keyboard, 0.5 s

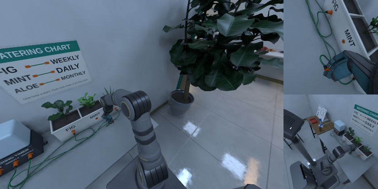R -226 608 420, 41 89 -18, -81 45 38, 10, tips 13 27 104, 18 50 105, 3 50 105. Base. Camera 688, 0 63 77, 100 0 0

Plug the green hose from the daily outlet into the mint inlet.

> a50 f5 s7 i5 q42 j18 x10
